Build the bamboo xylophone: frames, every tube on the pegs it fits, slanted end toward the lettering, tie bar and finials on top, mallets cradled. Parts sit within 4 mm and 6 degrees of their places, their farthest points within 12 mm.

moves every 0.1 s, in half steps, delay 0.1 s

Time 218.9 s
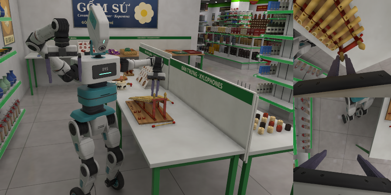C518 R402574536500600500596500527128e350531584 L517633665491591459597499476021e517586766

hold
hold
L500508500
L500502500503500501510
hold
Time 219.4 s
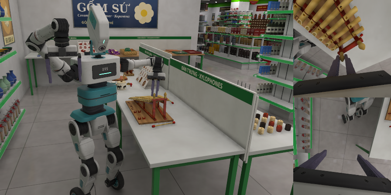C518 R402574536500600500596500527128e350531584 L517633665491591460597500476021e517586766

hold
hold
hold
hold
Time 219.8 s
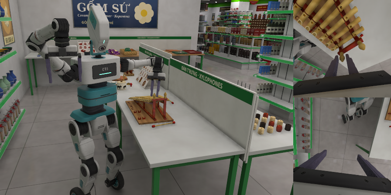C518 R402574536500600500596500527128e350531584 L517634665491591460597500476031e517586765

hold
hold
L500472500
L501448502500500500489
L504442514
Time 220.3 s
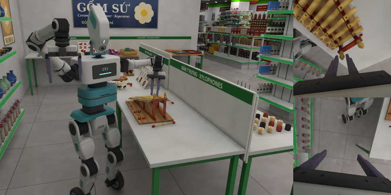C518 R402574536500600500596500527128e350531584 L517628665491591460597500476031e518586764

L511454531501496502500
L522480561501492502500
L529508589502488503500
L532528606500486504500e417496584
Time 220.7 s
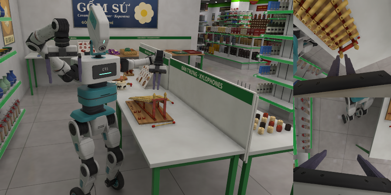C518 R402574535500600500596500527128e350531584 L522623678492591461598501482020e510584774

L534538610500486504500
L537542610500486504500
L537544610502486503500
L537544610502486503500
